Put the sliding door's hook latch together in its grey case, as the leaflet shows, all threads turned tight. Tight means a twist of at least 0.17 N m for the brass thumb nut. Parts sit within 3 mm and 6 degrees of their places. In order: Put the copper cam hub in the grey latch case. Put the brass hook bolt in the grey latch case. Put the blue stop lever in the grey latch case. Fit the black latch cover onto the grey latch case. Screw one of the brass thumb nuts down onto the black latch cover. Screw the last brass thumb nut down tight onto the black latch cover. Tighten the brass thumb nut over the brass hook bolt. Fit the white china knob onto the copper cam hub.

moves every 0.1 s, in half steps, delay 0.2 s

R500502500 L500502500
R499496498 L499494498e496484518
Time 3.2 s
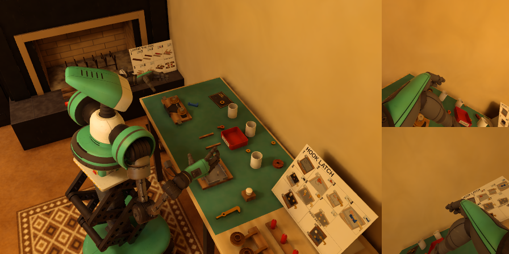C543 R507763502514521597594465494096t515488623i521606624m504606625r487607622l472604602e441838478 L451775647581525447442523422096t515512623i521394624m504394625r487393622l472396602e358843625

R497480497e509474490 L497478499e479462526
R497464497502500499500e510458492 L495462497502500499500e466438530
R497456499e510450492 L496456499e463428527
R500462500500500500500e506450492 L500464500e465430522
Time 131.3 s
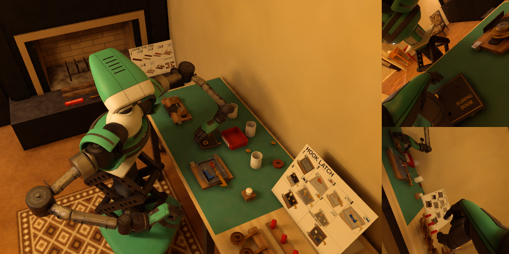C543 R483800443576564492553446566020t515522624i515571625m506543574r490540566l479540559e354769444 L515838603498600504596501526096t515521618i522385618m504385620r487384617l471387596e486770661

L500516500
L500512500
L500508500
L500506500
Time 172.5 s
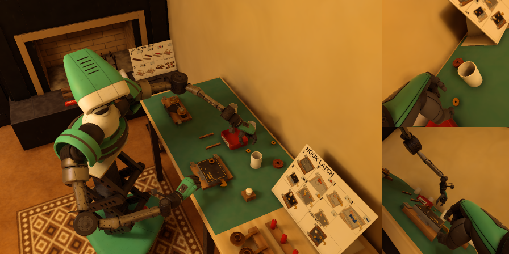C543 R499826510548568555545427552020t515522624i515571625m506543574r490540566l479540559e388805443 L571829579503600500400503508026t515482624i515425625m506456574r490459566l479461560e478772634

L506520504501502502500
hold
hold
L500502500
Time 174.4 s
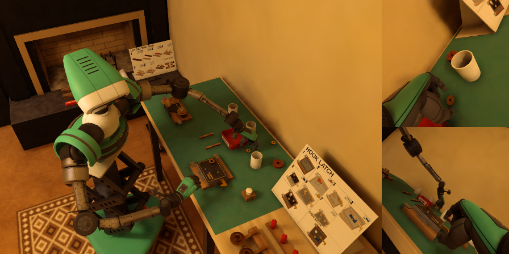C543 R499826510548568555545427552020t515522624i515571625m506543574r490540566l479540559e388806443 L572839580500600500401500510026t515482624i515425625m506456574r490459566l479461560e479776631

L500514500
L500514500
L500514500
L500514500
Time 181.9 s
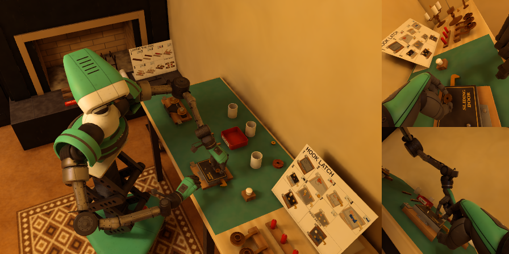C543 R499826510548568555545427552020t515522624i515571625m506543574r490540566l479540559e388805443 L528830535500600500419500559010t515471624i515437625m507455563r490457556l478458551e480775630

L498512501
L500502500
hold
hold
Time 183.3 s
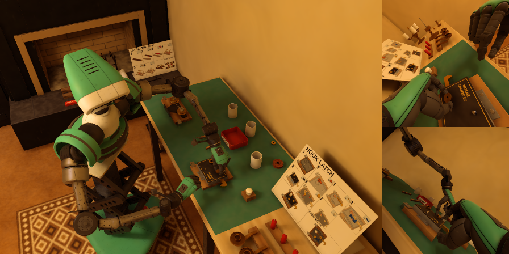C543 R499826510548568555545427552020t515522624i515571625m506543574r490540566l479540559e388806443 L528831535500600501461499592010t516470624i515436625m507455563r490457556l478458551e480775630

L501502502498590501500
L501502502498580501500
L501500502500548500500t499490497
L501498502500518500500
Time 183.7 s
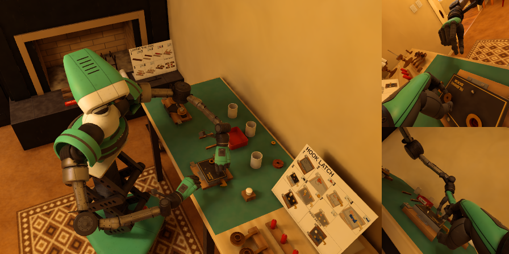C543 R499826510548568555545427552020t515522624i515571625m506543574r490540566l479540559e388806443 L528831535500600500520500598010t517470624i515436625m507455563r490457556l478458551e482779621

L501496502
L501496502
hold
hold
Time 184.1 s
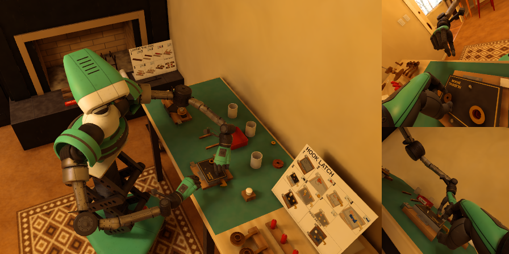C543 R499826510548568555545427552020t515522624i515571625m506543574r490540566l479540559e388806443 L528831535499600500528500596010t516470624i515436626m507455563r490457556l478458551e482780618

L502496506503500497500t499494499i501509498
L503496509507500496500t500498500i500502500
L503498509509500497500t500501500i500500499e504478499
L503500509509498497500t500503500i500501499
L503500509508498497500t500504500i500502499
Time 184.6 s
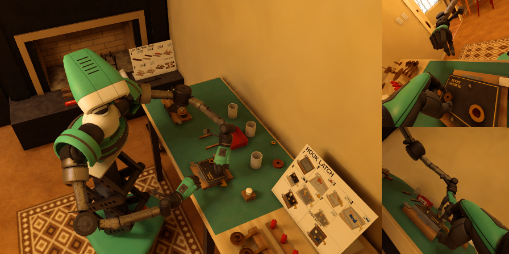C543 R499826509548568555545427552020t515522624i515571625m506543574r490540566l479540559e388805443 L528830536501600503528496596011t516469624i514431626m507455563r490457556l478458551e483778618

L503500509508500497500t500504500i501502499
L503500508509500497500t500507500i501499499m500501503r500501502l500501501
L503500508509500497500t500512500i502495499m500501506r500500504l500500503
L503500508509500497500t500516501i502490499r500501504l500501504
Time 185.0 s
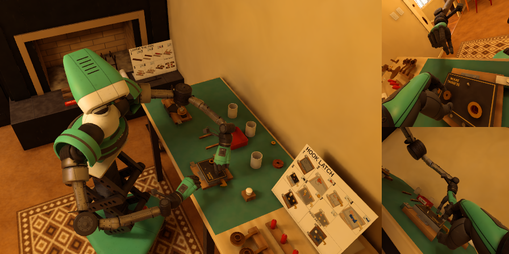C543 R499826510548568555545427552020t515522624i515571625m506543574r490540566l479540559e388806443 L529830537502600509528491596019t516474624i514425626m507455563r490457556l478458551e483776617

L503500508508498497500t499514500i501488499m500500506r500503504l501503504
L501500504508498497500i501491499m500500506r500503504l501502504
L499500504508500497500i500497500r500501504l501501504
L494500513i499502500r500499503
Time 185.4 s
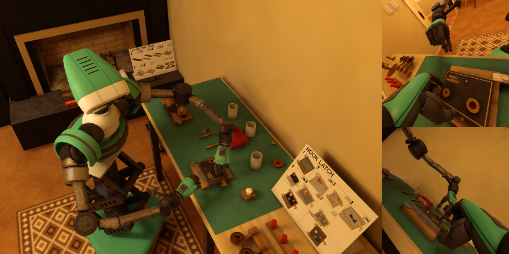C543 R499826510548568555545427552020t515522624i515571625m506543574r490540566l479540559e388806443 L529829539504599515527485595041t515490624i516412625m507456571r490460562l478461556e483775617

L487500525t500501500r500500502
L487502532m500501501r500500502l500500501
L494502534i500505501
L508502531i500507501
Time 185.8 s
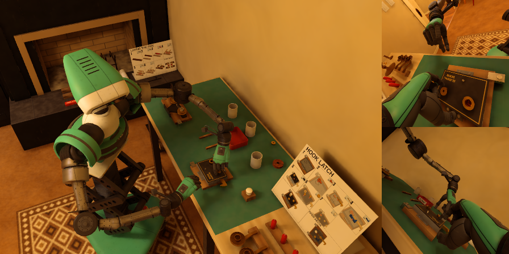C543 R499826509548568555545427552020t515522624i515571625m506543574r490540566l479540559e388806443 L527829542505598517527483595044t515492624i515409624m507456574r490460565l479461559e483775621

L519504525i500510501
L529504518i499512501
L534504507i498511500
L536502494i495508500
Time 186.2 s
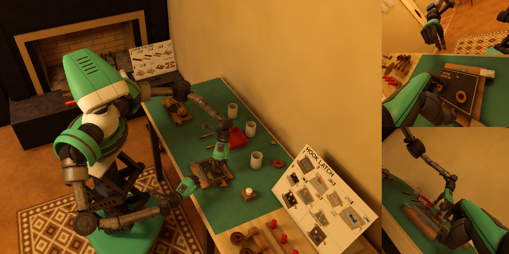C543 R498826510548568555545427552020t515522624i515571625m506543574r490540566l479540559e388806443 L528829546504598517528483594043t515492624i518411626m507457574r490460566l478461560e482775623

L527502480
L513502475i498497500
L501502472i500495500
L490502476i500493499e503486491
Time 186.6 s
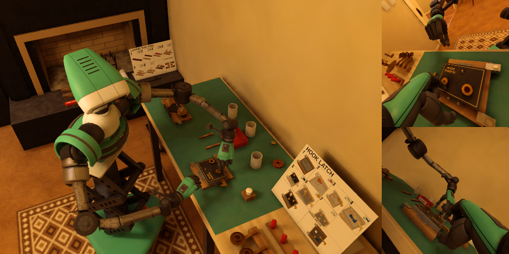C543 R499827510548568555545427552020t515522624i515571625m506543574r490540566l479540559e388805443 L534829544504598517527483595038t515492624i514421626m507457574r490460566l478461560e483775617

L480502477i501491499
L471502489i501491499
L466502499i502493500
L471502514i503498501
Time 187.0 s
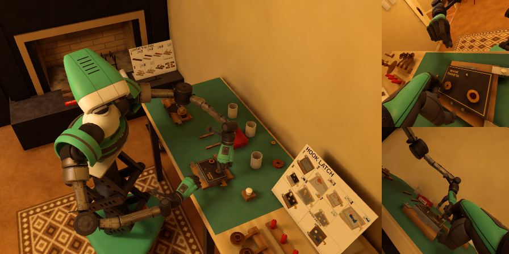C543 R499827510548568555545427552020t515522624i515571625m506543574r490540566l479540559e388806443 L532829540505598517527483595042t515492624i513413624m507457574r490460566l478461560e484774616

L478502522i503501501
L492504528i502504501
L503504528i501507501
L515504525i500508501
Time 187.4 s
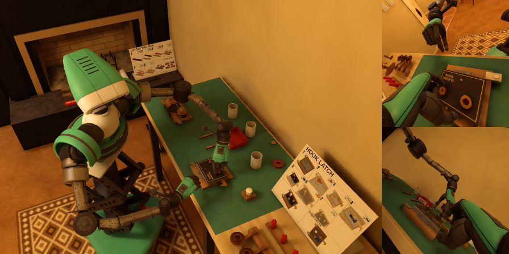C543 R499826510548568555545427552020t515522624i515571625m506543574r490540566l479540559e388806443 L527829543505598517527483595045t515492624i517407625m507457574r490460566l478461560e482774622

L523504520i499510500
L531502511i498510500
L535502497i497508500
L532502483i496504500
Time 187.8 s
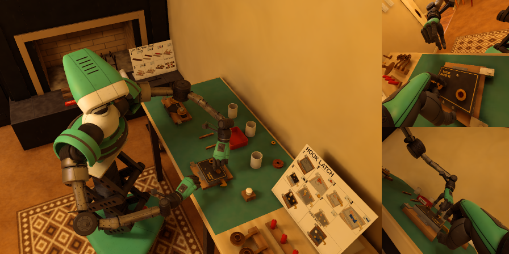C543 R498826510548568555545427552020t515522624i515571625m506543574r490540566l479540559e388806443 L529829547504598517528483594042t515492624i520412626m507457574r490460566l478461560e482775623

L517504475i497501500
L504502473i496498500
L493500473i497495500
L482500477i498493500
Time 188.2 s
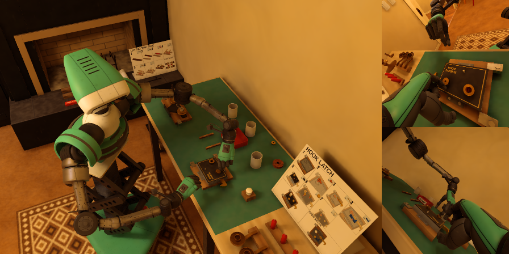C543 R499826510548568555545427552020t515522624i515571625m506543574r490540566l479540559e388806443 L534829544504598517527483595037t515492624i516422625m507457574r490460566l478461560e483775618

L473502484i500491500
L467504496i500491500
L469504508i501494499
L475504521i502499500e496488531
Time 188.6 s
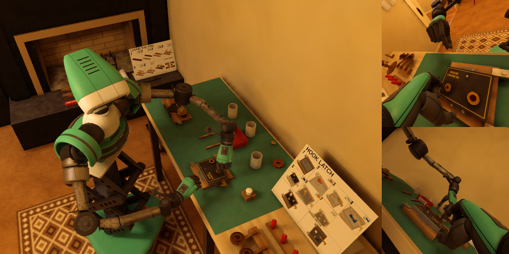C543 R499827509548568555545427552020t515522624i515571625m506543574r490540566l479540559e388806443 L531829540505598517527483595042t515492624i512412625m507457574r490460566l478461560e483775617

L486504528i503503500
L499502530i503506501
L511504528i502508501
L520504523i500511501
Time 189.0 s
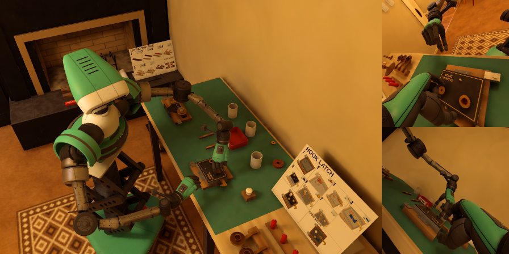C543 R499826510548568555545427552020t515522624i515571625m506543574r490540566l479540559e388806443 L527829543505598517527483595045t515492624i515406624m507457574r490460566l478461560e483774621

L529504518i499513501
L535502505i496513500
L537502492i494510500
L526504477
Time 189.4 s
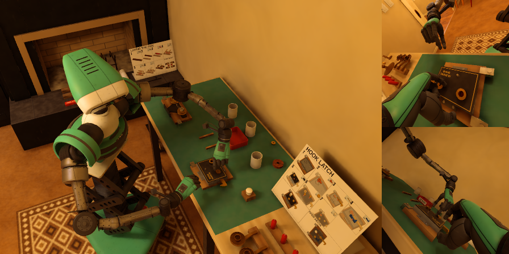C543 R498826510548568555545427552020t515522624i515571625m506543574r490540566l479540559e388806443 L531829547505598517528483594040t515492624i519418626m507457574r490460566l478461560e482775621

L510504473i499497500
L496500474i500495500
L484500478i500493500
L475502483i500492500
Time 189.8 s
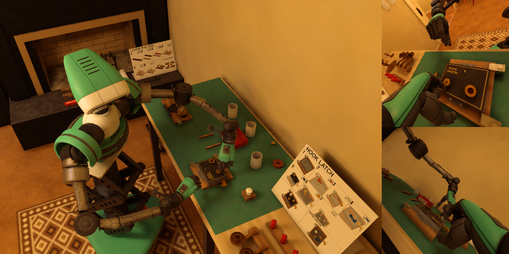C543 R499826510548568555545427552020t515522624i515571625m506543574r490540566l479540559e388806443 L534829543504598517527482595038t515492624i515421625m507457574r490460566l478461560e484775616

L470504491i501492500
L465504503i503494500
L471502514i504499500
L484502514i503502500
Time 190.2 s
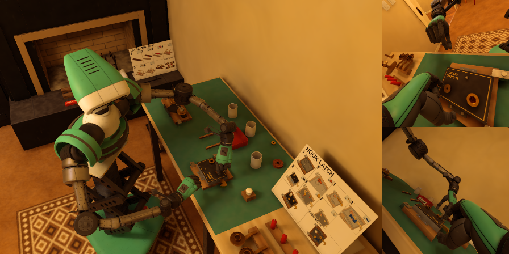C543 R499827509548568555545427552020t515522624i515571625m506543574r490540566l479540559e388806443 L529829540505598517527482595043t515492624i514410625m507457574r490460566l478461560e483775618

L494502508i501504500
Li500505500
Li499505500
Li499506500
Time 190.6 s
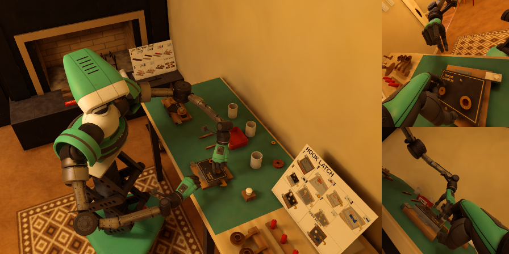C543 R499826510548568555545427552020t515522624i515571625m506543574r490540566l479540559e388806443 L527829542505598517527483595043t515492624i517410625m507457574r490460566l478461560e483775621

L503502508i499506500
L502504518i499507501e499486515
L507504527
L516504528i499510501
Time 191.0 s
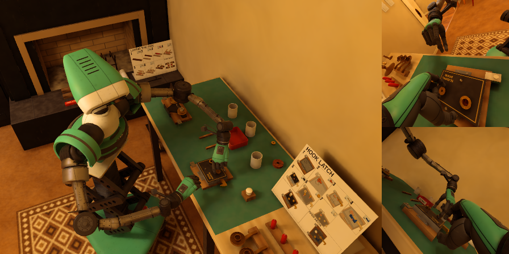C543 R499826510548568555545427552020t515522624i515571625m506543574r490540566l479540559e388806443 L527829542505598517527483595043t515492624i516410625m507457574r490460566l478461560e483775621

L527504523i498512500
L534504512i497511500
L537504498i495509499
L528504484i497502500
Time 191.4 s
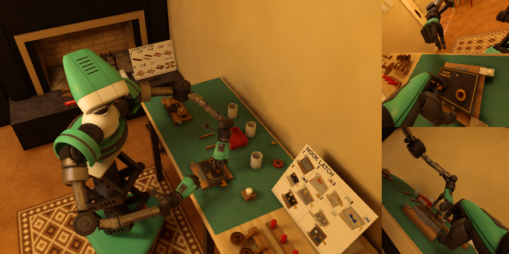C543 R498826510548568555545427552020t515522624i515571625m506543574r490540566l479540559e388806443 L530829547505598517528483594039t515492624i517419626m507457574r490460566l478461560e482774622

L515502476i499495500
L503500472i500494500
L491500473i501495500
L480502479i501495500
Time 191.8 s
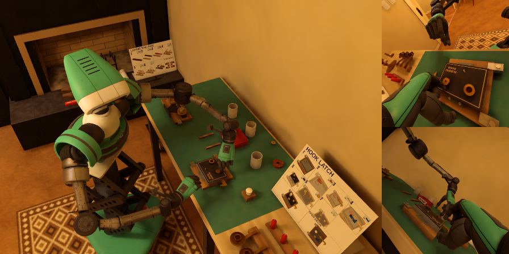C543 R499826510548568555545427552020t515522624i515571625m506543574r490540566l479540559e388806443 L534830544504598517527483595039t515492624i514419626m507457574r490460566l478461560e484775617

L475504487
L468504498i502496500
L470504510i503499500
L475502521
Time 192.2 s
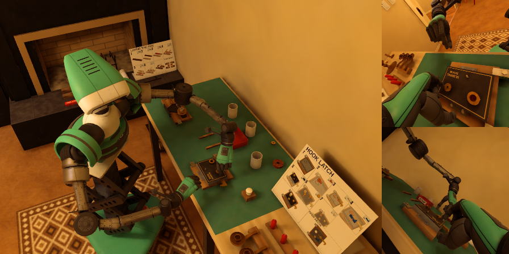C543 R499827509548568555545427552020t515522624i515571625m506543574r490540566l479540559e388806443 L531829540505598517527483595042t515492624i513412625m507457574r490460566l478461560e484775617

L487502530i503505500
L500502532i502507500
L514504529i501509500
L525504523i499510501
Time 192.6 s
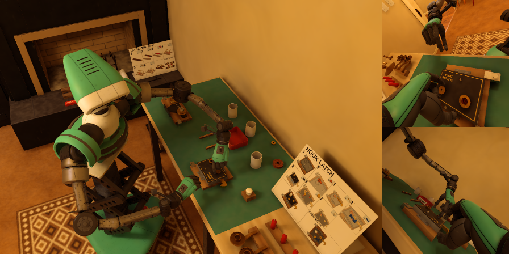C543 R499826510548568555545427552020t515522624i515571625m506543574r490540566l479540559e388806443 L527829544505598517527483595045t515492624i518408625m507457574r490460566l478461560e482775622

L532502513i498510501e503486491
L535502499
L531502485i496503500
L517506475i497498500
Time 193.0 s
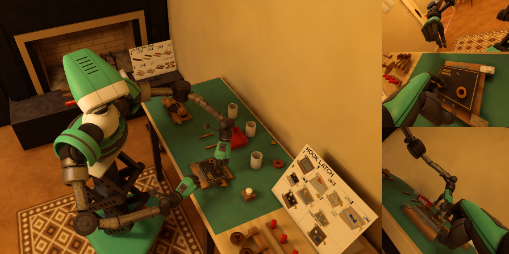C543 R498826510548568555545427552020t515522624i515571625m506543574r490540566l479540559e388806443 L531829547505598517528483594039t515492624i519418626m507457574r490460566l478461560e482775622

L504502473i497496500
L491500473i498494499
L480502479i499493499
L471502484i500491499
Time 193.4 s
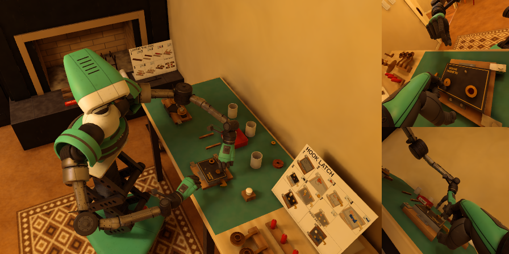C543 R499826510548568555545427552020t515522624i515571625m506543574r490540566l479540559e388806443 L534829542505598517527482595038t515492624i514421625m507457574r490460566l478461560e484774615

L467504496i501492500
L468504511i502496500
L478502522i502500501
L491502528i502503501
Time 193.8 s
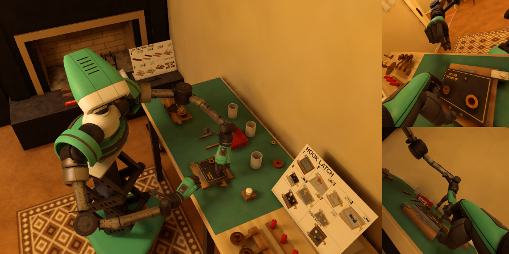C543 R499826509548568555545427552020t515522624i515571625m506543574r490540566l479540559e388806443 L529830541505598517527482595044t515492624i514409624m507457574r490460566l478461560e483775619

L503502528i502506501
L513502527i501509501
L524502521i500512501
L532502514i499513501
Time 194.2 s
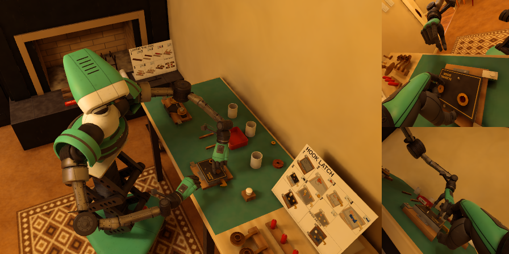C543 R499826509548568555545427552020t515522624i515571625m506543574r490540566l479540559e388806443 L527829545505599517528483595046t515492624i517405625m507457574r490460566l478461560e482775622

L538502500i496512500
L535502486i494508499
L519504475i496501499
L505502471i498497500e506486475
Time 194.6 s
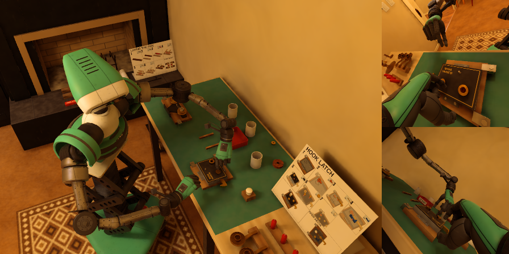C543 R499826510548568555545427552020t515522624i515571625m506543574r490540566l479540559e388806443 L533830546504599517528483595038t515492624i516420625m507457574r490460566l478461560e483775619

L494500475i499494500
L482500479i500492500
L475504487i501493500
L467504496i502493500
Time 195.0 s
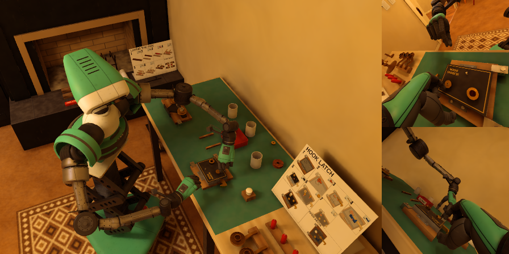C543 R499826510548568555545427552020t515522624i515571625m506543574r490540566l479540559e388805443 L533829541505598517527482595039t515492624i513419625m507457574r490460566l478461560e484774615

L468504511
L476502523i502501500
L489502529i502504501
L502502531i501506501
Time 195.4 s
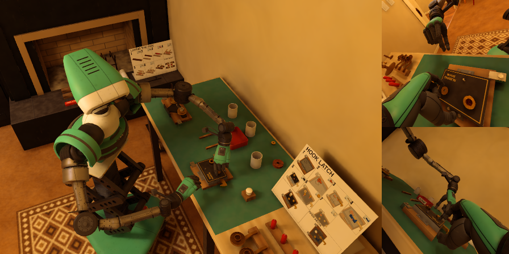C543 R499826509548568555545427552020t515522624i515571625m506543574r490540566l479540559e388806443 L528829542505598517527482595044t515492624i515408625m507457574r490460566l478461560e483774620

L515502527i500508501
L524504521i499511501
L532502513i499512501
L538502500i496512500
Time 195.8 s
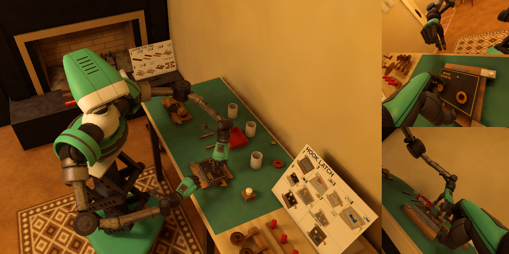C543 R498826510548568555545427552020t515522624i515571625m506543574r490540566l479540559e388806443 L528829546504598517528483594044t515492624i519409626m507457574r490460566l478461560e482775623

L535502486i494508499
L521504474i497500499
L504502473i499496500
L491500473i500495500
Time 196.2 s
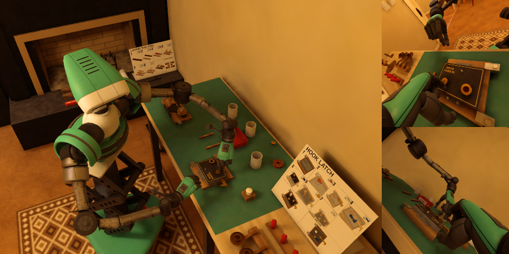C543 R499827510548568555545427552020t515522624i515571625m506543574r490540566l479540559e388806443 L534830545504598517527483595038t515492624i515420625m507457574r490460566l478461560e483775617

L480500479i500493500
L471502484i500490500e499488511
L464502493i501488500
L459504503i502487500
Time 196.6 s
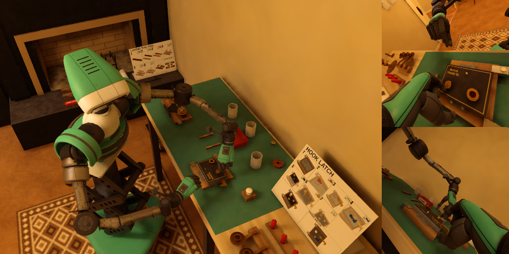C543 R499827510548568555545427552020t515522624i515571625m506543574r490540566l479540559e388805443 L533829541505598517526482595037t515492624i513422625m507457574r490460566l478461560e484774616

L460506507i503486500
L462506506i504488500
Li505493500
Li504496500
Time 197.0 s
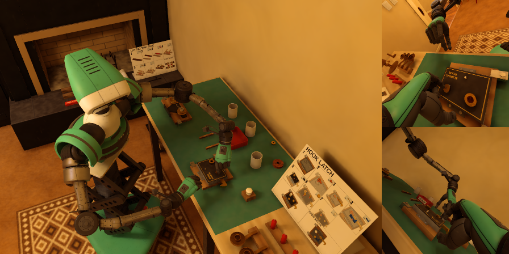C543 R499827510548568555545427552020t515522624i515571625m506543574r490540566l479540559e388805443 L529828541506599516525483595042t515492624i513412625m507457574r490460566l478461560e483774620

Li500504500
Li498507500
Li498507500
Li498507500
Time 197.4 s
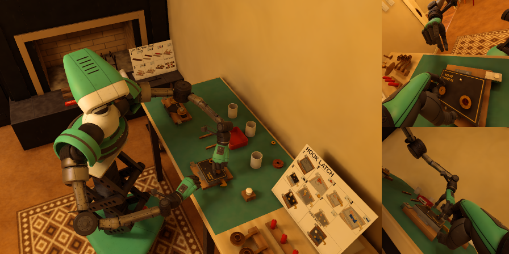C543 R499827510548568555545427552020t515522624i515571625m506543574r490540566l479540559e388805443 L527830542505598517527483595044t515492624i517409625m507457574r490460566l478461560e483774620

L503500501i498508501
Li499508501
Li499509501
hold
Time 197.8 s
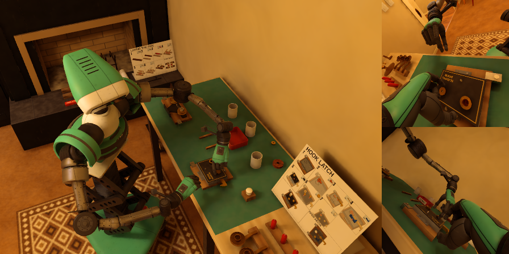C543 R499826510548568555545427552020t515522624i515571625m506543574r490540566l479540559e388805443 L527830542505598517528483595043t515492624i515411625m507457574r490460566l478461560e483774620

L504500505i499510500
L504500505t500498500i500502500
L501496504t500492500i500500499
L499492503t500488500i500499500
L498486501t500499500i500503500
L497486499500494500500t500499500i500508501m500500498r500500498l501500499
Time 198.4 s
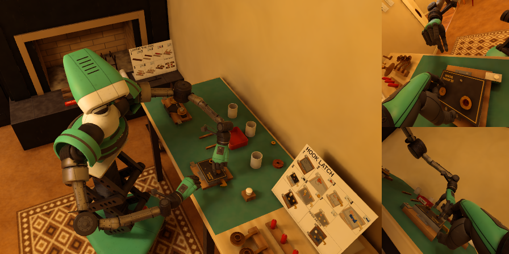C543 R499826510548568555545427552020t515522624i515571625m506543574r490540566l479540559e388805443 L527828542505598517527483595037t515486624i515410625m507457574r490460566l478461560e483774621

L499490492495466497500t501497499i501512500m500500497r500500497l501500497
L502498487491434497500t501493500i501510500m500500497
L504504486488416496500t500499500i500501499m499500502r500500502l500500501e487486549
L504506486488414496500t499498501i499503500e490480539
